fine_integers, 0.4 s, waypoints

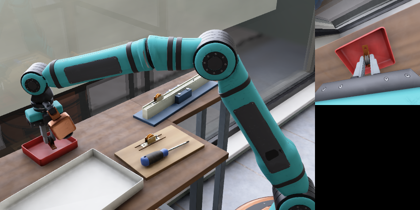R 644 606 48, -1 -1 -100, -4 -100 1, 15. Camera -470 968 817, 70 -51 -50, -60 -80 -1
64382,60621,4752,31336,-573,-80,1498

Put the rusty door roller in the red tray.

64424,60923,2738,31442,-573,-21,0
